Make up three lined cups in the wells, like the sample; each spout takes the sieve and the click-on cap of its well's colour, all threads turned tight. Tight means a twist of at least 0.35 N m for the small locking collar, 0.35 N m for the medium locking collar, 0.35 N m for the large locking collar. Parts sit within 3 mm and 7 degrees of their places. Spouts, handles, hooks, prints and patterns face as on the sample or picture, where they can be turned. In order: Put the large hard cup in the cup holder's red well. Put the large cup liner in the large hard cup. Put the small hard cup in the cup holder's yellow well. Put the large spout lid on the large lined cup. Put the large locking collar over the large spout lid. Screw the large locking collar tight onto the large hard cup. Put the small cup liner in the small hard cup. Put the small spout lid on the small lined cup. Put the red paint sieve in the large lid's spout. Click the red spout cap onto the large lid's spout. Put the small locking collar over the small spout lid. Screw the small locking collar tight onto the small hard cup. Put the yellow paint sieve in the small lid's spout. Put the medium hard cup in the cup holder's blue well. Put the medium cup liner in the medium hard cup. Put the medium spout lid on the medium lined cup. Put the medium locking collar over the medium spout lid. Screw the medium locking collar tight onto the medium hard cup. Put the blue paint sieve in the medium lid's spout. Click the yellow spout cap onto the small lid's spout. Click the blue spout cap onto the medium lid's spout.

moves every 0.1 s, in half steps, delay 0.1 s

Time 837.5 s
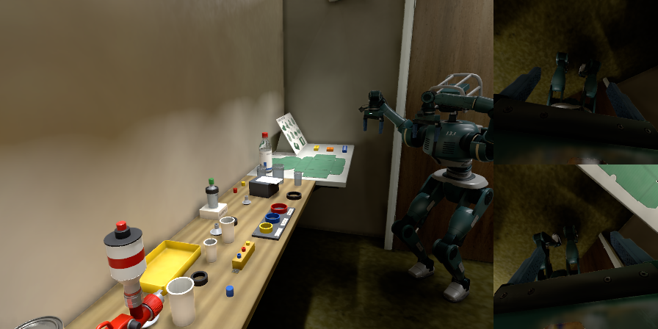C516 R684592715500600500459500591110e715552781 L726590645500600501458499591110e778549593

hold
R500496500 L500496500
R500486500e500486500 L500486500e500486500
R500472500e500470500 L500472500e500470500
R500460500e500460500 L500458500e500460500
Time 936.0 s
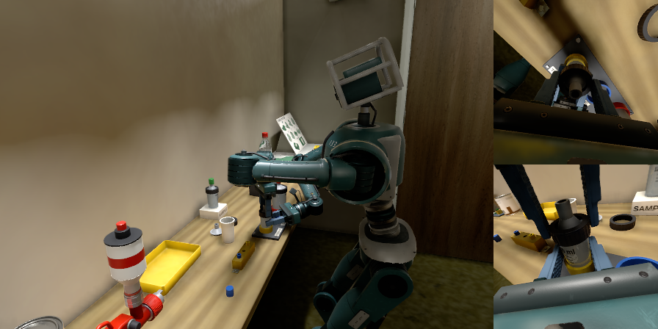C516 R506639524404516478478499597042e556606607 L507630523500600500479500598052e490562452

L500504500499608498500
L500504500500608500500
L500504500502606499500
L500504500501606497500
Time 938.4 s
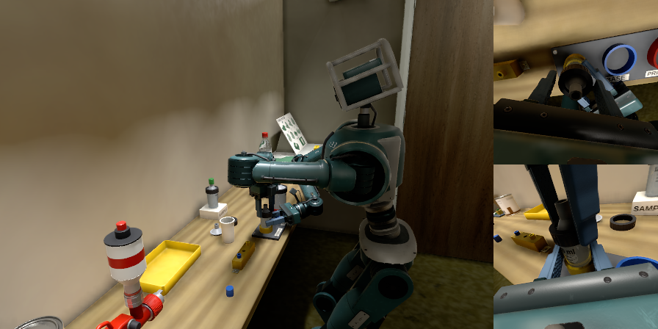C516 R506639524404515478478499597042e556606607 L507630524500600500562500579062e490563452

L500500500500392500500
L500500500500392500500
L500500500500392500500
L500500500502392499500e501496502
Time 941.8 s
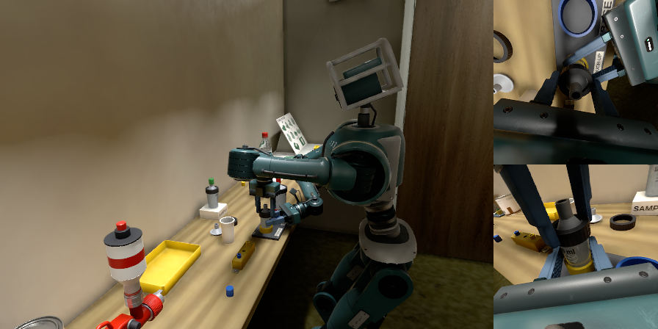C516 R506639524404515478478499597042e556606607 L507630524500600500585500447052e490558453

L500500500500556500500
L500500500500580500500
L500500500500596500500
L500500500500602500500
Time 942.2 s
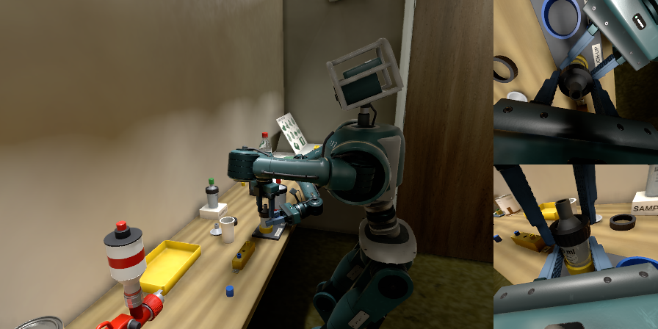C516 R506639524404515478478499597042e556606607 L507630524500600500559500419052e490559453

L499500498500604500500
L500500500500604500500
L498500501500606500500e500498500
L498500501500606500500
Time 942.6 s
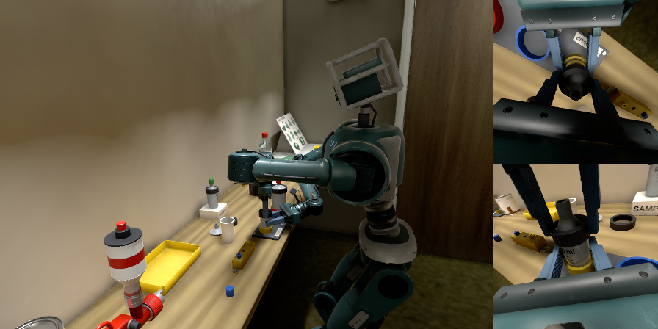C516 R506639524404516478478499597042e556606607 L507631523500600500486500401052e490561452

L498500501500604500500
L500500500500604500500
L500500500502604499500
L500500500502604499500
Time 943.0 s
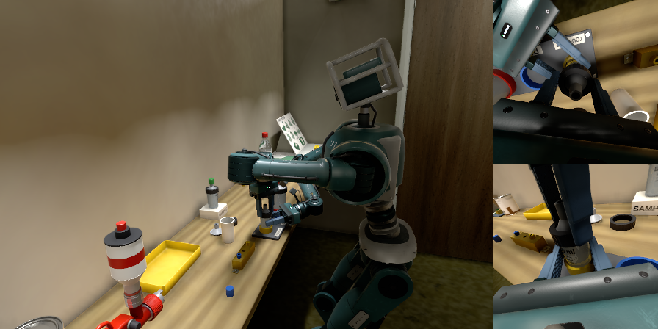C516 R506639524404516478478499598042e556606607 L507631523500600499420500440052e490561453

L498500501502604499500
L498500501500604500500e500498500
L498500501500604500500
R502500499 L500500500502604499500
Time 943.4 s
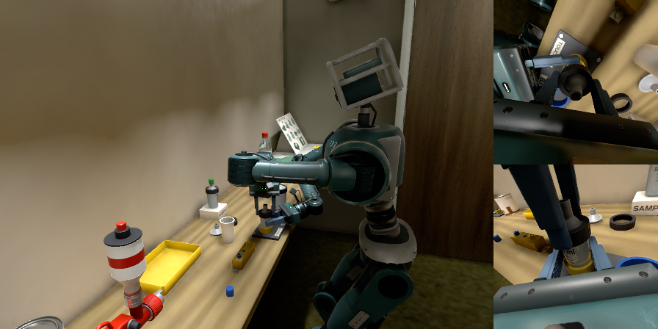C516 R506639524404516478478499598042e556606607 L507631523500600499401500514052e490562452

L500500500502606499500
L500500500500606500500
L501500502500606500500
L501500502500606500500
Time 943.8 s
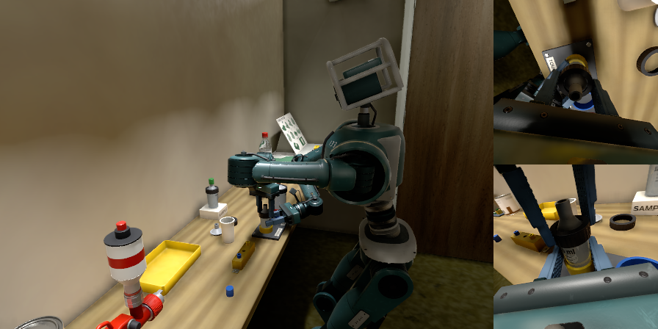C516 R506639524404516478478499598042e556606607 L507631523500600500440500580052e490563452

L500500500500604500500e501494502
L500500500500604500500
L501500502500604500500
L501500502499606498500
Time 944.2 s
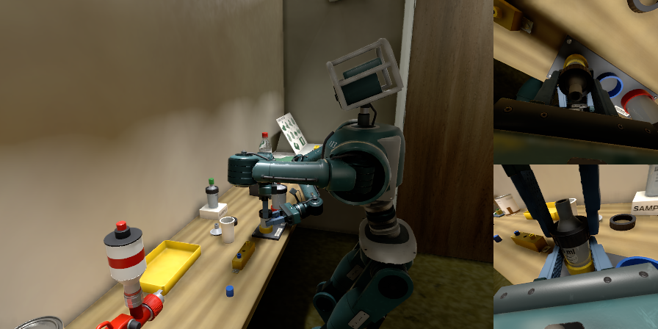C516 R506639524404516478478499598042e556606607 L507631523500600500514500599052e490563452

L500500500499606498500
R500500500501498502500 L500500500502600499500
L500500500502594499500
L500500500500586500500
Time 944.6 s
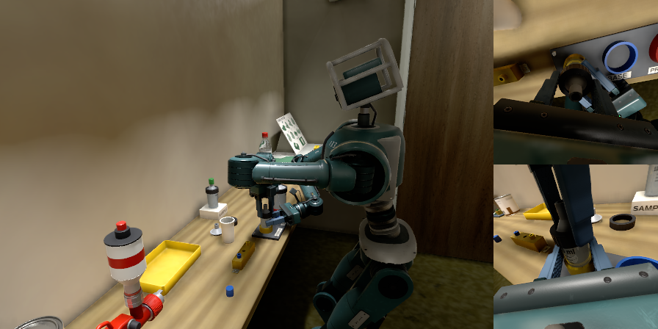C516 R506639524404516479478499598042e556606607 L507631524500600500579500562052e490564452

L500498500500574500500
L500500500500558500500
L500500500500546500500
L502500499498530501500
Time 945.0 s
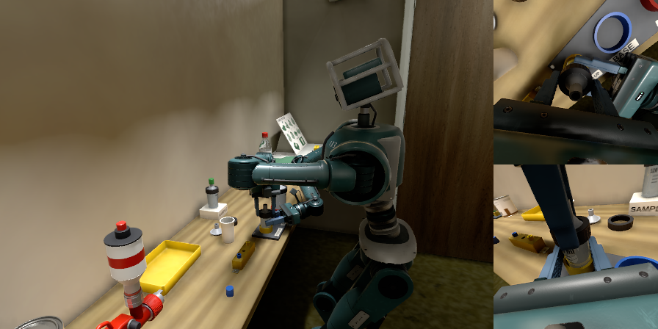C516 R506639524403515481480499598041e556607606 L507631524500600500599499516052e490565452

hold
R501500497
L500500500
Le500494500
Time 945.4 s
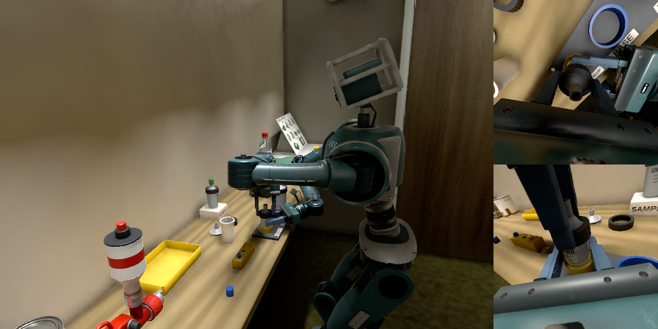C516 R506639524403515480479499598042e556607606 L507631524500600500600500505052e490565452

L500500500500502500500
L500500500500500500512
L500500500500500500500
hold
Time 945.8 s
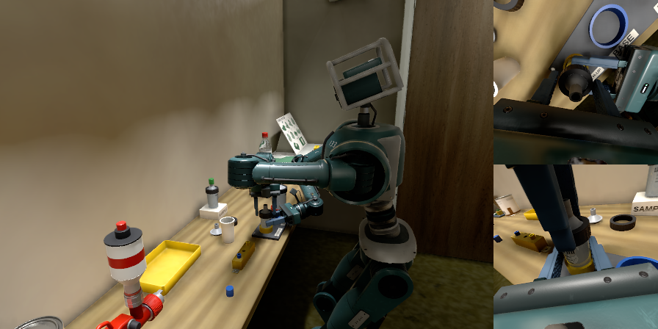C516 R506639524404515478477499597042e556607607 L507631523500600500600500506062e490564452

L500500500500500500500
R500500500500500500518
hold
hold
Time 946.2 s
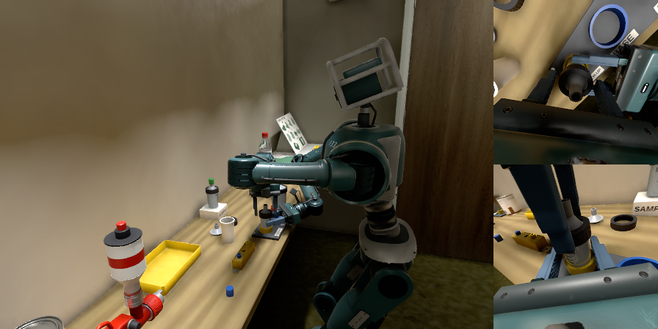C516 R506639524404515477477499597052e556606607 L507631523500600500600500506064e490564452

hold
L500498500
L500490500
R501500502 L500480500500498500500
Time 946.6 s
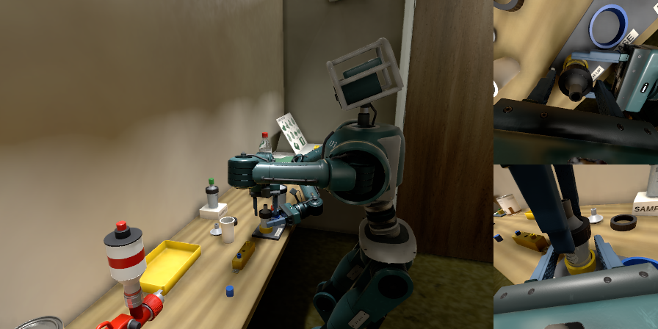C516 R506639524404515477477499597060e556606607 L507631524500600500600500506064e490564452

R511498503 L502466492500492500500
R523496506 L505456479500480500464
R547492511e517506511 L511464453500464500500
R564486514499500503500e525508516 L516480428500450500500
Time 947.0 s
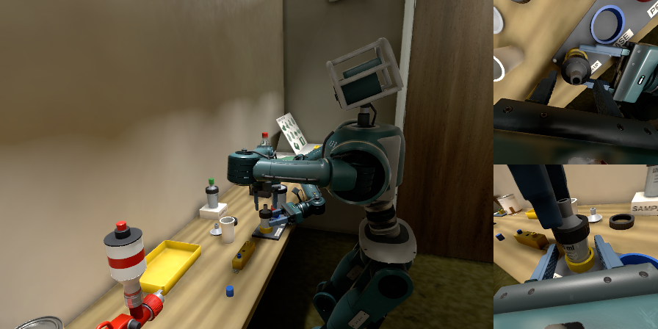C516 R510638525404515477477499597060e558606608 L508623520500600500599500517056e490560450

R557470508495494516500e532508522 L514498411500440500500
R534450504493488529500e539504527 L504508405500434500500
R495428498494488526500 L473512415500434500500
R460410497494490519500 L444512428499434498500e527504418
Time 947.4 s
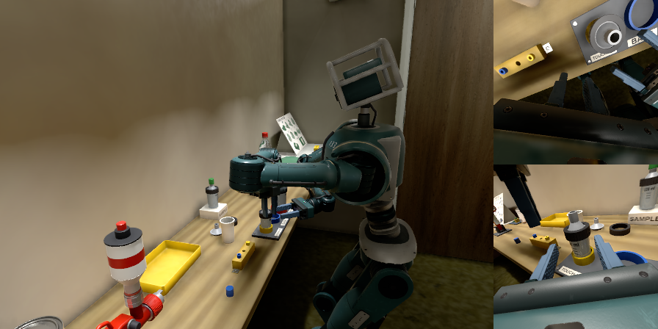C516 R520630526404502472472499596060e564608613 L509623501500600500581500558028e492559432

R437406502498492508500 L423520444499436498500
R431414512503494496500e480418526 L416526461500438500500
R429424524503496485500e487400532 L434538474500446500500
R429430538504498478508e502386538 L458546484498458501500
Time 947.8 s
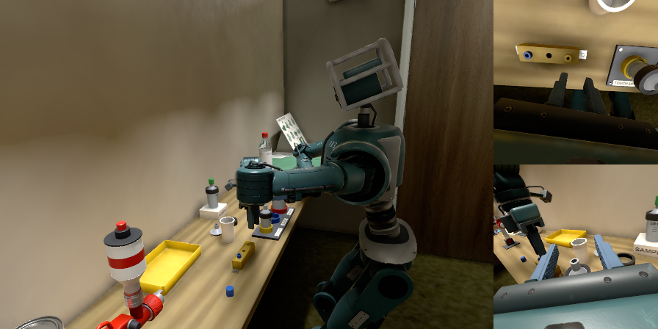C516 R506610528406499466466499594060e561595618 L493628490500600500545499589028e497561417

R435444557504500469500 L478540493498476501500
R443458576502506461500 L493526499
R455474594498514454500 L500514500
R468488606497518452500e566406526
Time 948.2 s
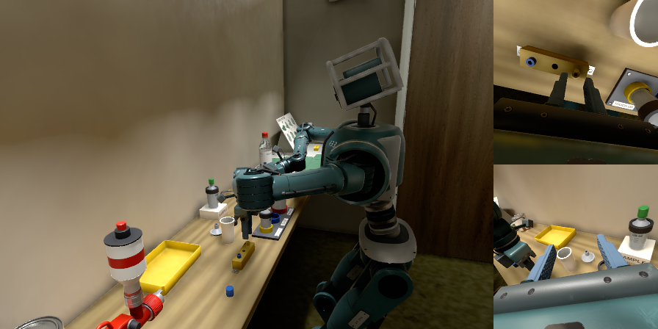C516 R492599542408523469470506595068e566571626 L489635489500600500531500595028e497565416

R482500611493524454500e568418521
R492508617490528456500
R501514617491532457500
R507520616493532461500
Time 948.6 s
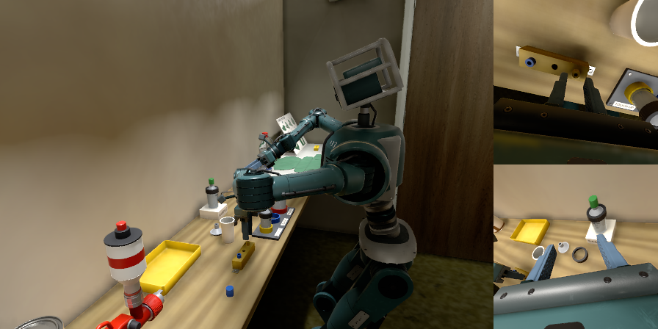C516 R489599567416551483492519598068e581554631 L489635489500600500531500595028e497565416

R512524616493534465500e544484506
R516526616494536467500e537490505
R520526614495536469500
R520528614497536472500e527518508
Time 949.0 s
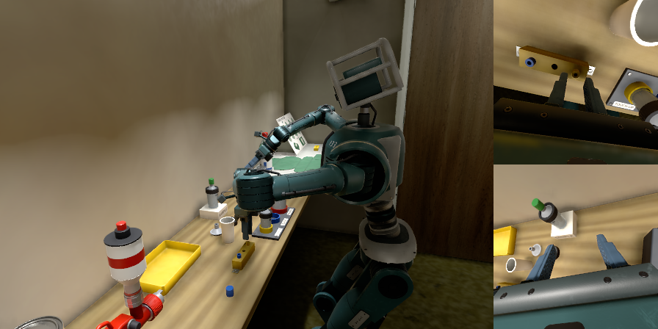C516 R492604592429571500522522595068e591550633 L489635489500600500531500595028e497565416

R522526613496536475500
R524526614496536475500
R526524613498536476500
R526526613499536478500
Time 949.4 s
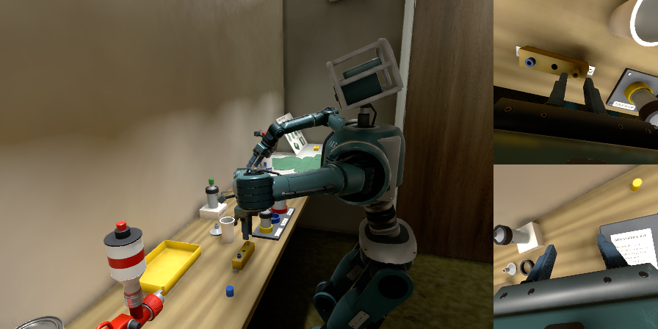C516 R497609617446583514550519584068e597554634 L489635489500600500531500595028e497565416

R526524613500536479500
R525522611501536481500
R525522611501536481500
R525520611500536482500
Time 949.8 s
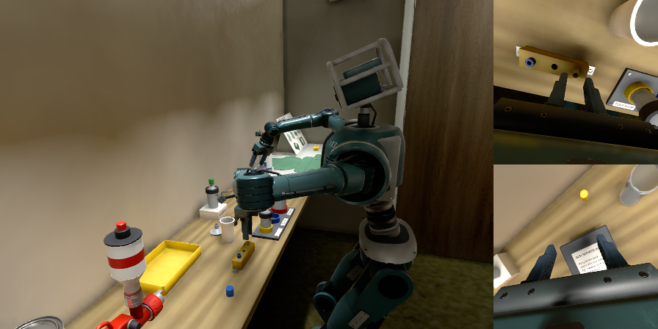C516 R503615642465590526573509568068e597556634 L489635489500600500531500595028e497565416

R525518611500536482500
R523516610498536483500
R520516610494538485500e450498491
R517516604491538487500e436502486
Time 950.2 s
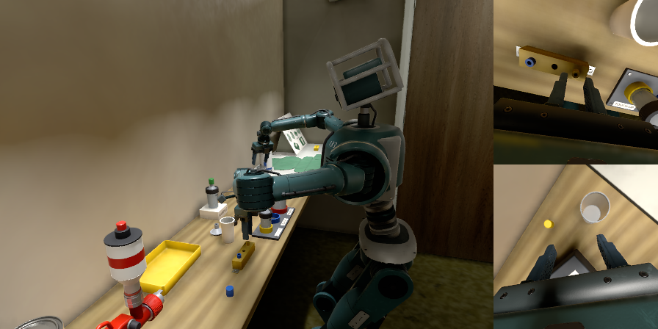C516 R509618666485594530589500545068e591556634 L489635489500600500531500595028e497565416

R512516582483534489500
R507516555476530493500
R502516529478520498500
R498516510488510502500
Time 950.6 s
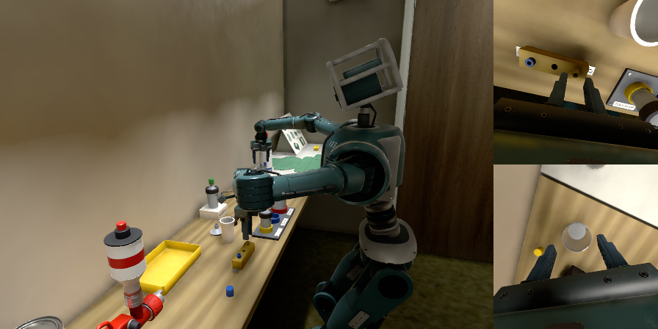C516 R511622681498598518597498523068e576559630 L489635489500600500531500595028e497565416

R499512503494504501500
hold
R500500500
hold
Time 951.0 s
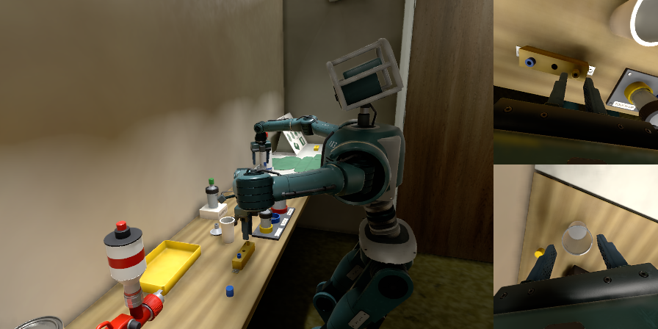C516 R511624682498599514598499520068e571562628 L489635489500600500531500595028e497565416

hold
L500506500
L500516500
L498524501
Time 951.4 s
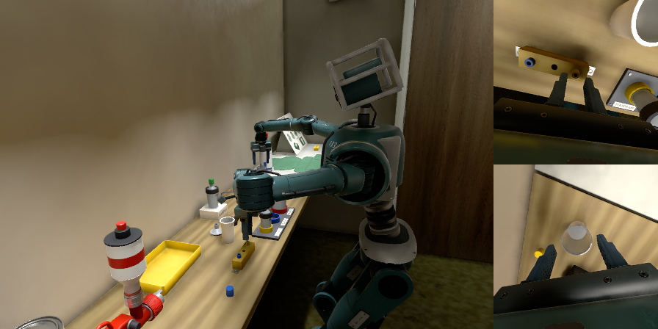C516 R511624682498599514598499520068e571562628 L489636489500600500531500595028e497565416

L498528501
L500524500500498500500
L500516500
L500510500
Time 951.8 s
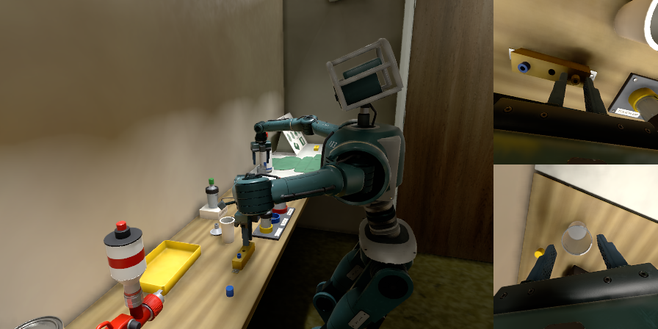C516 R511624682498599514598499520068e571562628 L489641489500600500531500595028e497568417

hold
hold
L500500500500500500484
hold
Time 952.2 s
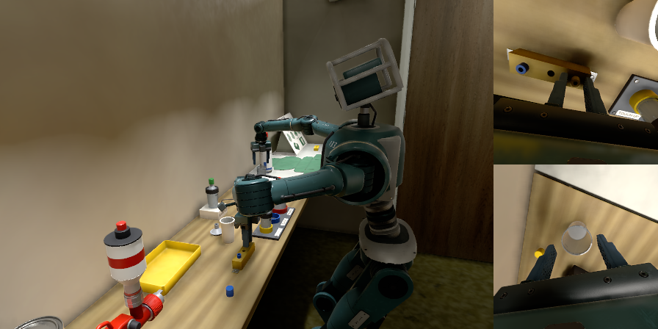C516 R511624682498599514598499520068e571562628 L489642489500600500530500595028e496568417

hold
hold
hold
L500494500
L502486499500500500497
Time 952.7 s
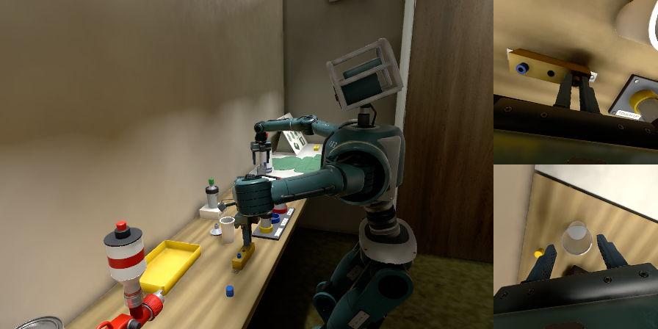C516 R511624682498599514598499520068e571562628 L489642489500600500530500595014e496568417

L502470499
L500452500
L503432510
L511418521
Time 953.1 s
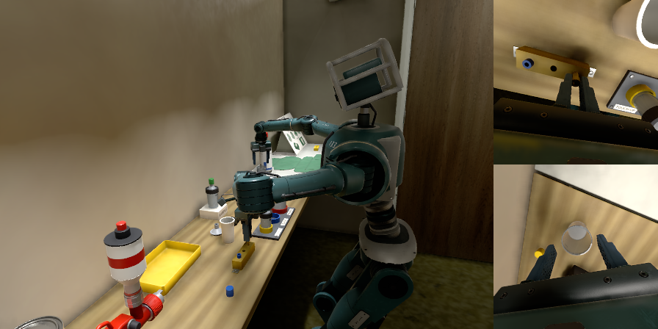C516 R511624682498599514598499520068e571562628 L489636489500600500530500595013e497566416

L523416542e490452532
L530420561e483452554
L538430575e480462569
L543442581e482466582
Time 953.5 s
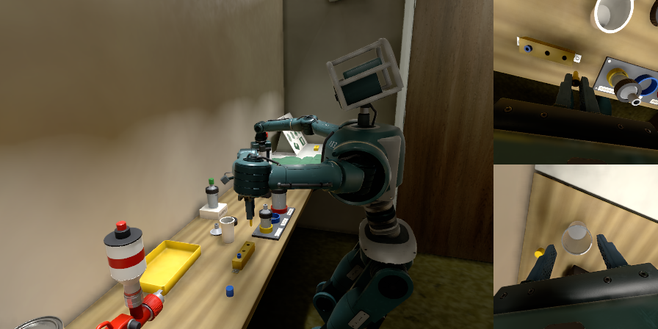C516 R511624682498599514598499520068e571562628 L494618497500600500530500595013e495557423

L545450585e487466586
L544456583e492472588
L539476572e497480574
L527500556
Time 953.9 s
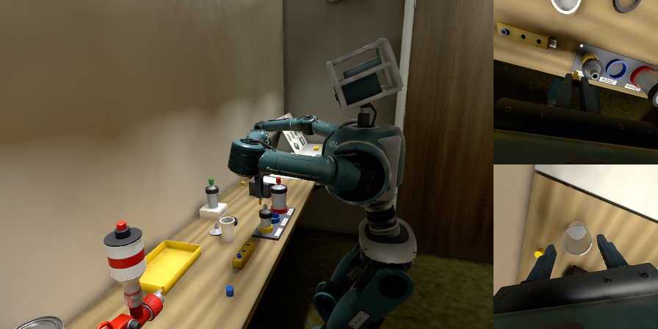C516 R511624682498599514598499520068e571562628 L503607515500600500530500595013e492550442

L516516534
L508522514
L501516502
L500508500
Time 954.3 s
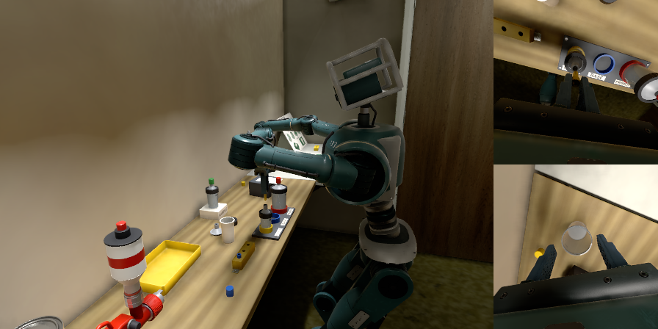C516 R511624682498599514598499520068e571562628 L507609524500600500530500595013e492550451

L500502500
hold
hold
R500506500 L499504498
R501514502 L497508499
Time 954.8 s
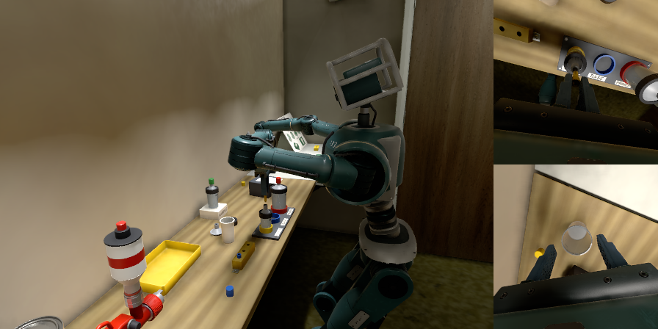C516 R511624682498599514598499520068e571562628 L507609524500600500530500595013e492550451

R501524502 L497520499
R500534500 L497530499
R500534500 L499534498
R500528500 L500532500
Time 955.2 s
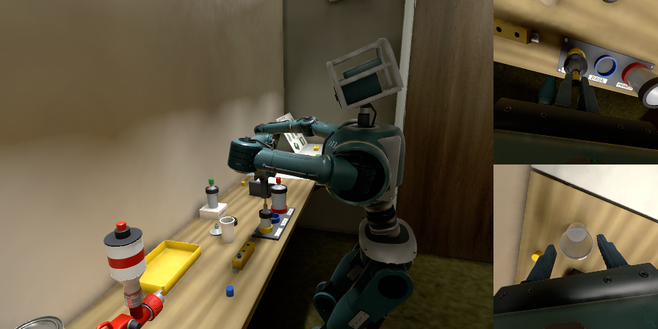C516 R511629682498599514598499520068e571564628 L507614523500600500530500595013e491552451

R500520500501500502500 L500526500
R502514499 L500516500
L500508500
R500502500500500500484 L500504500502500499511
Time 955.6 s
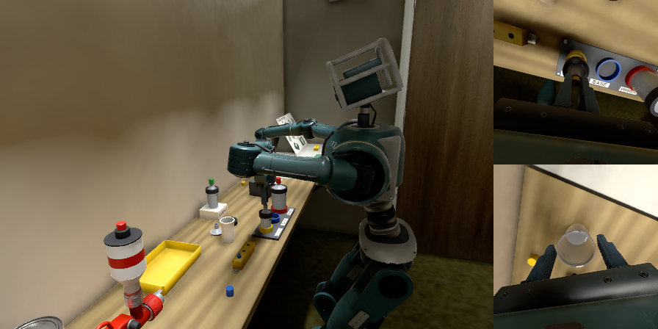C516 R511634682498599514598500520068e572566629 L507619523500600500530500595013e491555451

R500502500
hold
hold
hold
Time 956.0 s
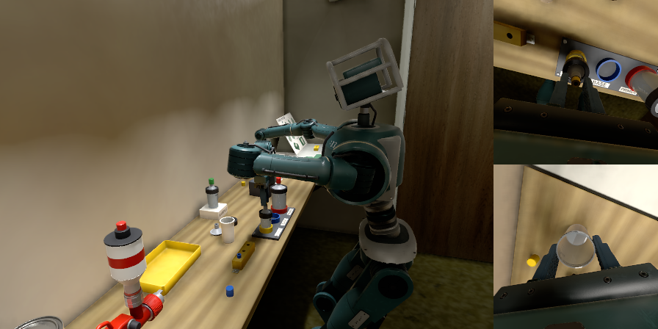C516 R511634682498599515598500520054e572567629 L507620523501600501530499595024e491556451

L500494500
R500500500500500500497 L500484500
R500494500 L492472498
R500486500 L480462492498500501540
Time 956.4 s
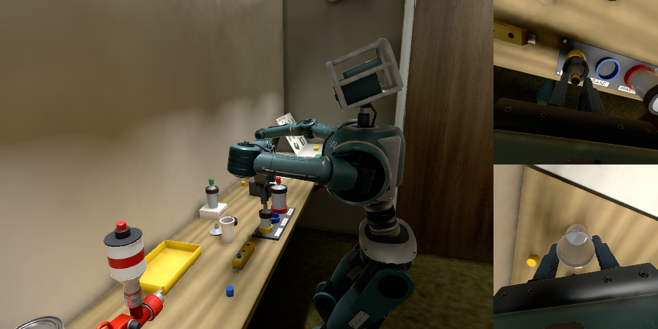C516 R511634682498599515598500520054e572567629 L507617523501600501530499595024e491555451

R499468498499496498500 L456468485500500500540
R498450496499492498500 L430482479500502500539
R492432484499480498500e504462500 L412500472
R485418472498468496500 L406508468e500510470
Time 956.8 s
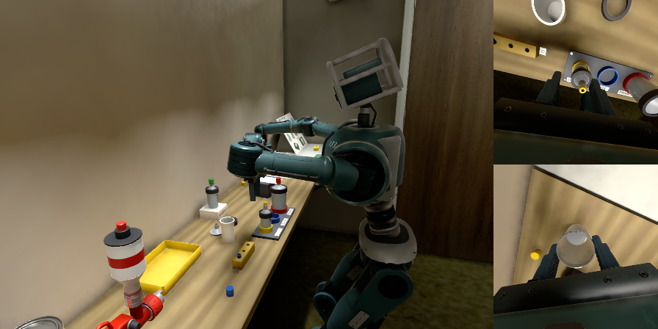C516 R511626681498599514597499525054e572564629 L495612520501600500531499595052e491553446

R477418453497458495500 L406516468e500510475
R466428432495452496500 L409524469e500512482
R459446418495452496500 L426536476
R453462407497452495500 L449544484
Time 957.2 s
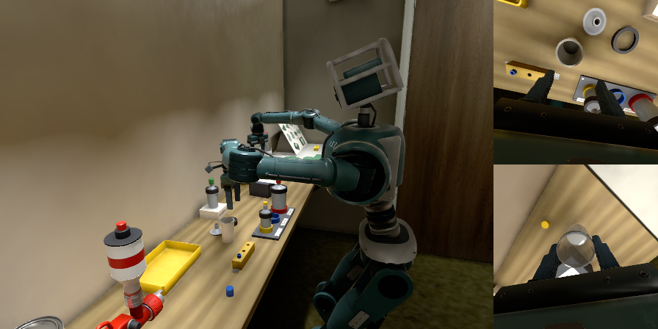C516 R505609669497599510584497554054e573555628 L475616513501600500531500595069e491556440

R451478404497452495500 L473540492
R450490402496452497500 L489530497
R451498399495452498500 L497516499
R454500397495452498500e470492482
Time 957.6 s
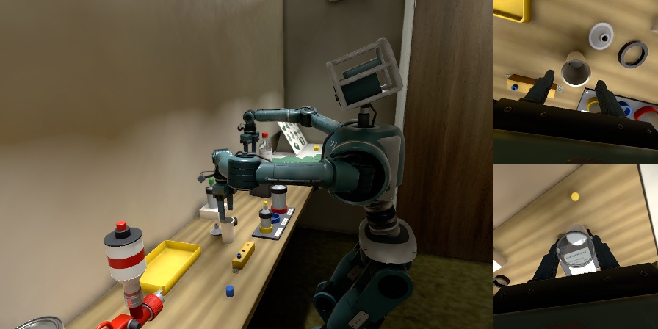C516 R494605648496600507559496581054e569551626 L470624511501600500531500595069e490560440

R461500396496452497500e472488481
R466498394497452499500e473492483
R476500391496450500500e479494486
R487502391496450500500e487492489
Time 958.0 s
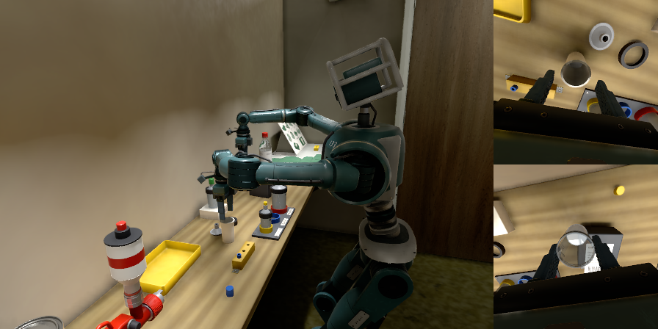C516 R486605625496600503526498597054e563550622 L470624511501600500531500595069e490561440

R499500392496452500500
R511498390496452502500
R522498393496452502500
R532500394496452502500
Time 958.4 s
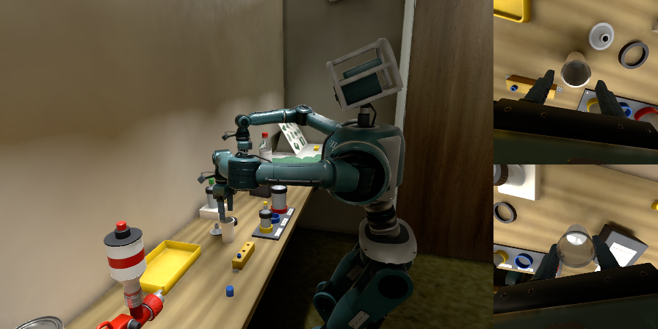C516 R486605601495600499489500599054e561548620 L470624511501600500531500595069e490561440

R543500398496452502500e505492502
R550500403496452502500e504490500
R556500405496452502500e504492500
R557502404496452502500e502494499
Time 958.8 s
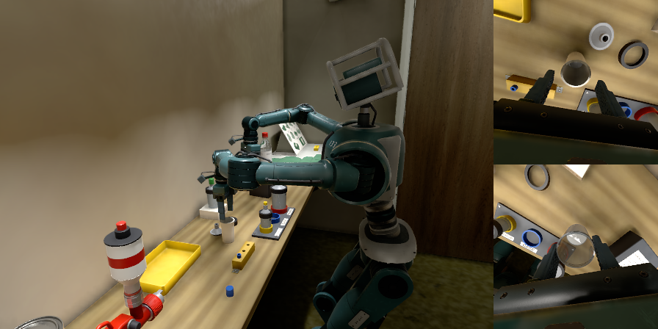C516 R495605579495600495454502589054e562547620 L470624511501600500531500595069e490561440

R557508406496452505500
R557516406496452505500
R554530410497452504500
R550544415497452504500
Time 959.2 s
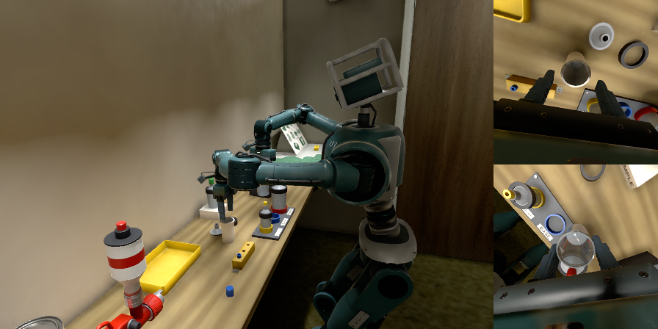C516 R508608558494599491425501566054e561547619 L470624511501600500531500595069e490561440

R538556435497462504500e472518486
R526562459497474504500e479520491
R514556479498486501500
R505538493498494501500
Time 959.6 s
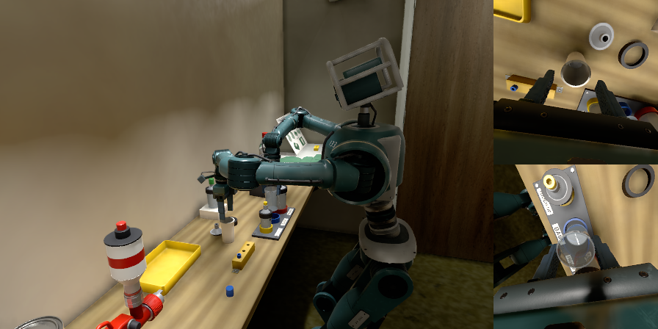C516 R515620546494599488410500545054e555550616 L470624511501600500531500595069e490560440

R500520500
hold
hold
hold
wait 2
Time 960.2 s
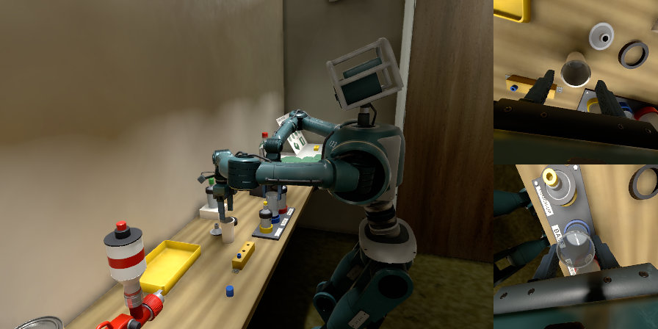C516 R515624545494599488410500543054e554553616 L470624511501600500531500595069e490561440

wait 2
R500512500500502500500 L500510500500500500497
R500524500500506500500 L500520500500500500496
R500528500 L500526500
R500526500 L500526500500498500497
R500522500 L501522502
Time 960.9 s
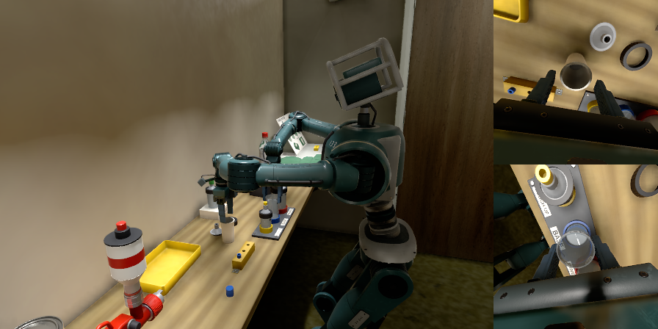C516 R515628545494599488411500546054e554555616 L470628511501600500531500595065e490562440

R500514500 L500514500
R500506500 L500506500
R500504500500500500512 L500502500500500500497
R500502500 L500502500500502500496
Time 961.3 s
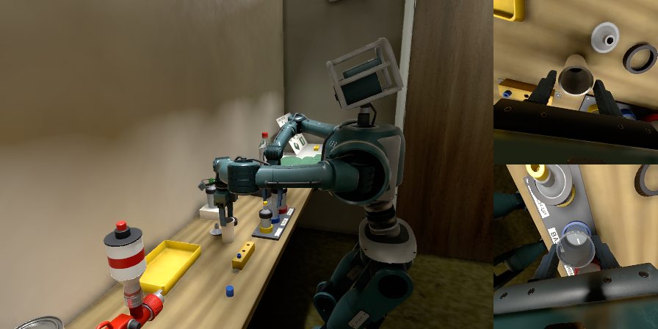C516 R515631545493599488411500546054e553557616 L470631511501600500530500595062e490564440

L500500500
L500500500500500500497
hold
hold
